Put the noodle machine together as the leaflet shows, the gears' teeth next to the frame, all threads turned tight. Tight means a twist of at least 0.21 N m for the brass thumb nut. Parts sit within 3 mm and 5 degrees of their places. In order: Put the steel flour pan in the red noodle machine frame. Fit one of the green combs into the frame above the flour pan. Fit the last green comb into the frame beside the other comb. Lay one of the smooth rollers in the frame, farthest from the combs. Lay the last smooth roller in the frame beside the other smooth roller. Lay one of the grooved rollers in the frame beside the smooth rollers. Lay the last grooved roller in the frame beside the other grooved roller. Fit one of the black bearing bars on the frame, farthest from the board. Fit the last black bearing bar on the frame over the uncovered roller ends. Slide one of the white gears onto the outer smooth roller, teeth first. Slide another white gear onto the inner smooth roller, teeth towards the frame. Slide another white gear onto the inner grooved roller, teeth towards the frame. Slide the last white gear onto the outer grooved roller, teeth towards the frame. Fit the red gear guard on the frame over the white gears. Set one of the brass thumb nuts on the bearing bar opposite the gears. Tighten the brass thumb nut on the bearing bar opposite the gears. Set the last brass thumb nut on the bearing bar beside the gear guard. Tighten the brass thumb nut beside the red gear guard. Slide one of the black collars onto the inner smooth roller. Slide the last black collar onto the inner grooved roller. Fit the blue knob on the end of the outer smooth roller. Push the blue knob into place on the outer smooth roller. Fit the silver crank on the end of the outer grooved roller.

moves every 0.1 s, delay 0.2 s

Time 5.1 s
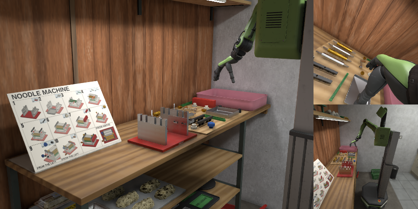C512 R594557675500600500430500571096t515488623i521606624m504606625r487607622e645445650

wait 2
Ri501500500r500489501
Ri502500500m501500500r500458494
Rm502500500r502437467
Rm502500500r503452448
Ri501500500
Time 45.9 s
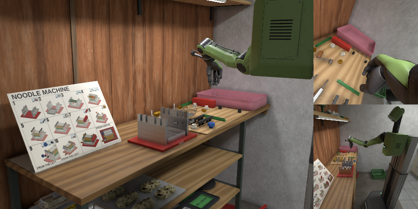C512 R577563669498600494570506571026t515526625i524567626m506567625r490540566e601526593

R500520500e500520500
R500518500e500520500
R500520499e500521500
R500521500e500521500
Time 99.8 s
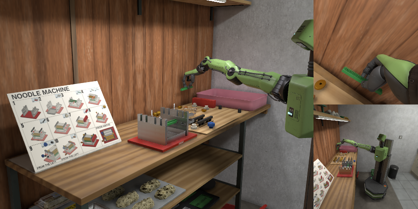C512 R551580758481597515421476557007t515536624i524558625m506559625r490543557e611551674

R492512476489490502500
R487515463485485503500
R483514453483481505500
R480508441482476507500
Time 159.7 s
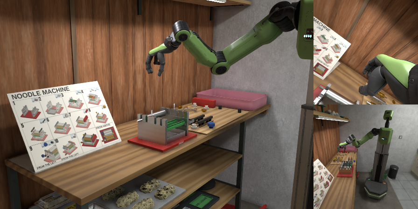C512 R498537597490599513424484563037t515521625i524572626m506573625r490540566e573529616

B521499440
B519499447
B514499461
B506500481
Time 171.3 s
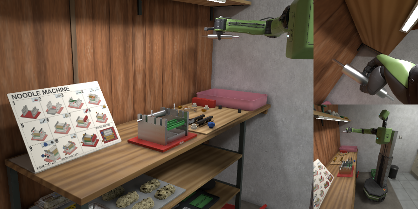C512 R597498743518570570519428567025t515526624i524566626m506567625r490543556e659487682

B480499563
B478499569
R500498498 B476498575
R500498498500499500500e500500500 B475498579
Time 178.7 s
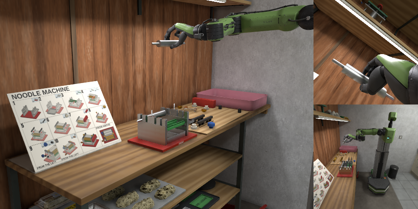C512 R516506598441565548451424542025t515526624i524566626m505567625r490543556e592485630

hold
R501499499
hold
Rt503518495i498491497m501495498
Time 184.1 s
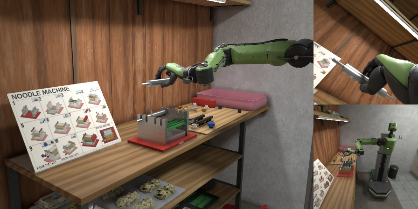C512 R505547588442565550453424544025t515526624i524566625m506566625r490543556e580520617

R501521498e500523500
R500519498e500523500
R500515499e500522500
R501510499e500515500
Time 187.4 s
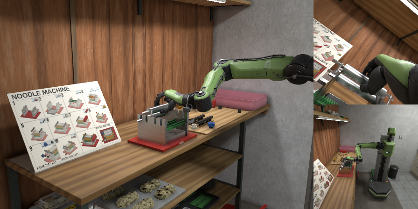C512 R504578591442567546448426542025t515526624i524566625m506566625r490543556e581538618

R500515500496500495500
R500515500496500495500
R500512500497500496500
R501507499
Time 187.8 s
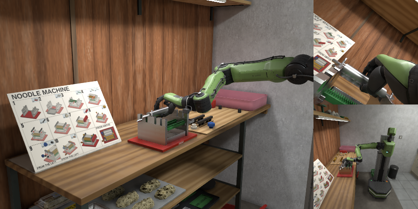C512 R504583591446572543444431545025t515526624i524566625m506567625r490543556e583543619

hold
hold
hold
hold
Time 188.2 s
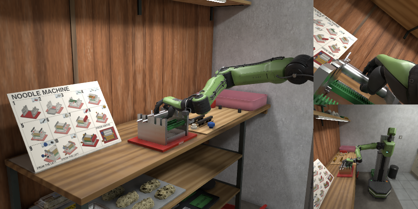C512 R504587591448575541441434547025t515527624i524566625m506567625r490543556e584547619

hold
hold
R500499500
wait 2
R499500500t501510498i499496499m500497499
Rt500501500i500500501m500499500
Rt500499500i500502500m500502500
Rt500498500i500504500m500503500
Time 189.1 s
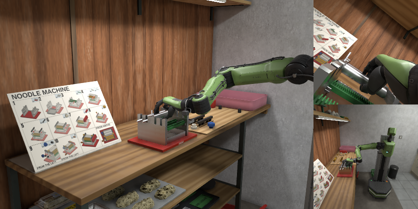C512 R504587591448575541441434547026t515525625i524566625m506567625r490543556e584547619

Rt500498499i500505499m500505500
Rt500497499i500506500m500504500r500499502
Rt501498499m500503500r500498506
Rt501499500i500502500r500497507
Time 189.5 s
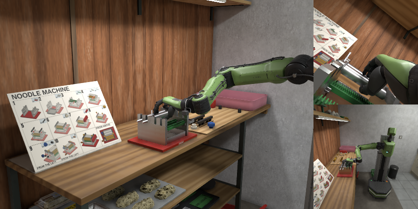C512 R503587591448575541441434547034t514522624i524570625m506570625r490543556e584547619

Rr500498506
Rr500499504
Rt500501500r500500503
hold
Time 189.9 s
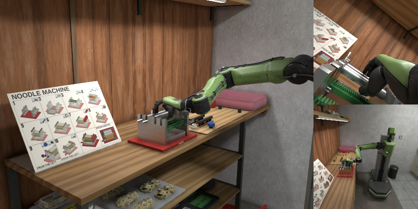C512 R503587591448575541441434547038t515520624i524573625m506572625r490540564e584547619

hold
R506492495501501500500
R511484491502502501500
R512475490502503501500
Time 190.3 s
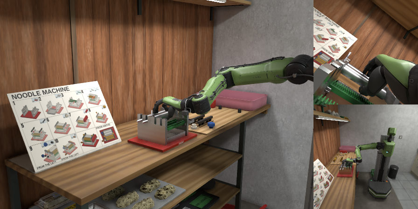C512 R504587591449575541441434547037t515521624i524573625m506572625r490540566e584547619

R509470492503504501500
R505468495503504501500
R502468498503504501500
R501472500502504500500
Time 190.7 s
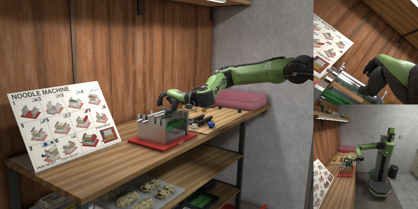C512 R508576587449573546444432547037t515521624i524573625m506572625r490540566e582546618

R500478500501503500500
R500488500
hold
hold
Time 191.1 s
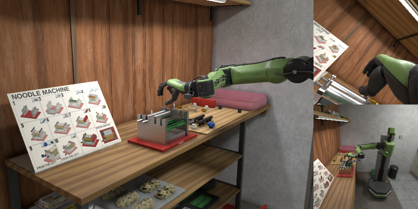C512 R508565587452572550447431549037t515521624i524573625m506572625r490540566e581545616

hold
R500499500
R500495500e500496500
R500491500e500491500
R501486500e500486500
R501482500e500483500
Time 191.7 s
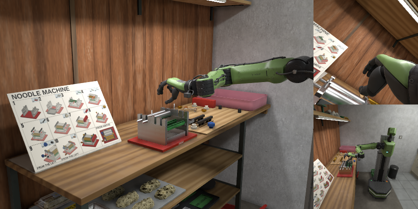C512 R508564587452572550447431548037t515521624i524573625m506572625r490540566e581544616

R500478500e500480500
R500475500e500478500
R501473500e499477499
R501474500e500477500
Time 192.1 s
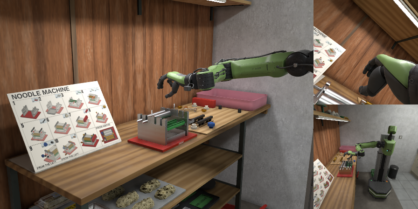C512 R508556587452572550447431548037t515521624i524573625m506572625r490540566e581537616

R500475500e500477500
R500477501e500477500
R500476501e500477500
R501476500e500477500
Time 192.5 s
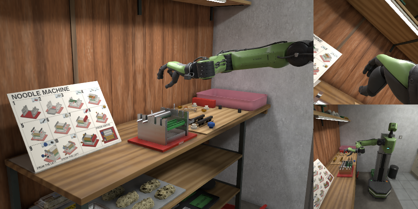C512 R508545587452572550447431549037t515521624i524573625m506572625r490540566e581527616

R501476500e500477500
R501477500e500478500
R500477501e500477500
R500477501e500477500
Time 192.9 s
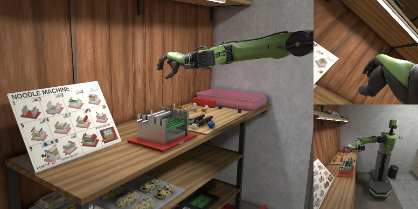C512 R508535587452572550447430549037t515521624i524573625m506572625r490540566e581517616

R501477500e500477500
R501477500e500477500
R501476500e500477500
R500476500e500477500
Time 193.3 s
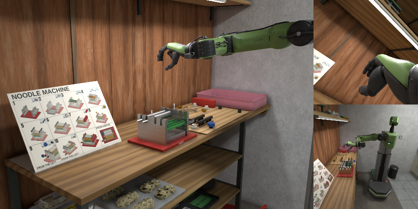C512 R508526587452572550447430549037t515521624i524573625m506572625r490540566e581507616

R500476500e500477500
R500477501e500477500
R501476501e500477500
R501476500e500477500
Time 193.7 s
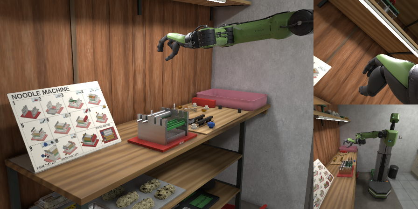C512 R508515587452572550447430549037t515521624i524573625m506572625r490540566e581497616

R501476500e500477500
R500477500e500478500
R500480500e500478500
R500485500e501480501
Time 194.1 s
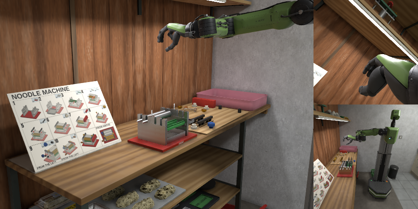C512 R508505587452572550447430549037t515521624i524573625m506572625r490540566e581487616

R501490500e501487501
R501494500e500494500
R500498500
hold
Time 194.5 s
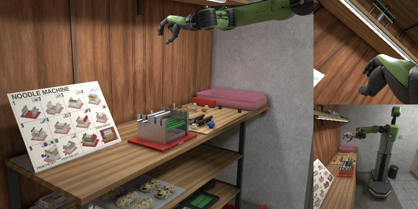C512 R508499587451572550447431549037t515521624i524573625m506572625r490540566e581479616

hold
hold
B500500499
B500500492
B500500477
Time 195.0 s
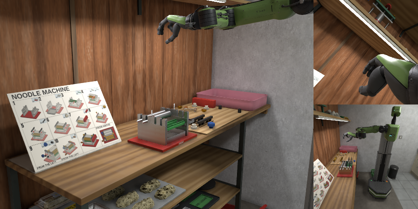C512 R508499587451572550447431548037t515521624i524573625m506572625r490540566e581478616

B500500460
R501499502 B500500446
R501499503500501500500 B500500436
B500500430
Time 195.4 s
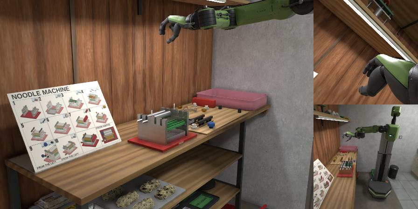C512 R511498598455572553450430551037t515521624i524573625m506572625r490540566e585478623

B500500428
B500500432
B500500439
B500500450
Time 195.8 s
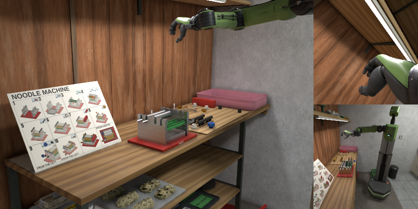C512 R524498633466572561461431561037t515521624i524573625m506572625r490540566e602478642

B500500464
B500500480
R499500498 B504500491
R499500497500499500500 B515500488
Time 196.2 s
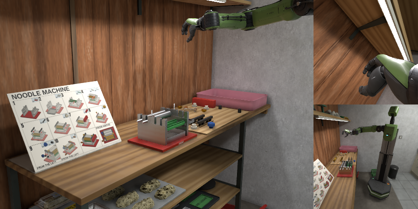C512 R540498657476572565471431566037t515521624i524573625m506572625r490540566e617479654

B531499475
R496501499 B545499462
B554498455
B556498452
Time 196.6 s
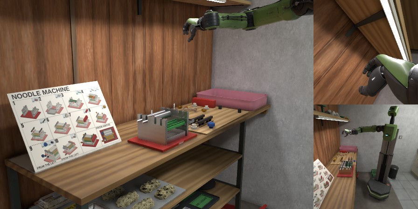C512 R540498661478572566474430567037t515521624i524573625m506572625r490540566e617478655

R500500501500501500500 B553498454
B544498463
R503499500500500500500 B530499474
B514500489
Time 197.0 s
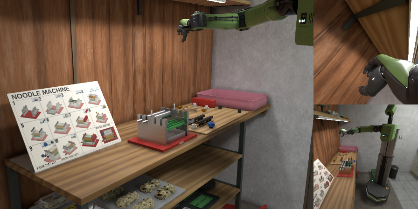C512 R534499671487572568482430570037t515521624i524573625m506572625r490540566e610478656

hold
hold
hold
hold
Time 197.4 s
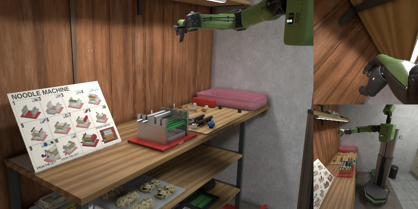C512 R532499677491572569486431571037t515521624i524573625m506572625r490540566e608479657

hold
hold
hold
hold
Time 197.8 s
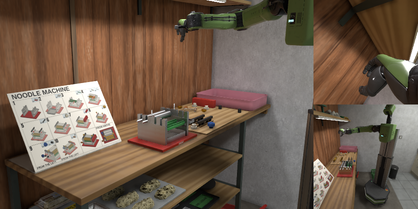C512 R532499677491572569486431571037t515521624i524573625m506572625r490540566e608479657

R494513502498496498500t500498500i500502500m500502500
R486528504496492496500
R482543506494488494500
R481553506493485493500
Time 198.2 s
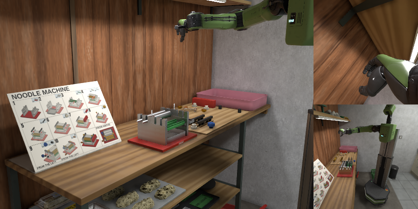C512 R532499677491572569486431571037t515521624i524573625m506573625r490540566e608479657

R482566504491482492500
R485575501489480492500
R491581498487480493500
R498581496487480493500
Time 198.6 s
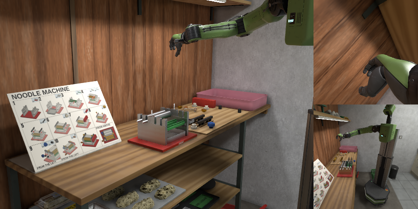C512 R524522679485580558463441572041t515519624i524575625m506574625r490540566e611487656

R505575493488481494500
R510566492488483496500
R514556491490486497500
R515546491491489498500
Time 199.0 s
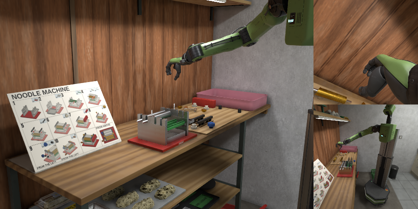C512 R522552678481590540440457568041t515519624i524575625m506574625r490540566e618499653

R513535492493492499500
R511525494495494499500
R507514497
R503505499499499500500
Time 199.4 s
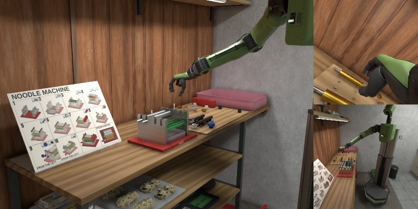C512 R528576673479595522426470560041t515519624i524575625m506574625r490540566e624506650

hold
hold
hold
R499512499499500499500
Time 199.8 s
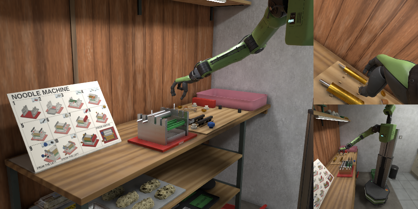C512 R530580673479596519424472558041t515519624i524575625m506574625r490540566e625507650

R499525499498500499500
R499535499497499499500
R498537499498499498500
R498535498498499498500
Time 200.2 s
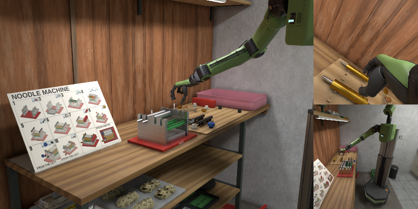C512 R530585672480596518424473559041t515519624i524575625m506574625r490540566e625512646

R498529499498500499500
R499524500499500499500
R500522500499500499500
R500517500
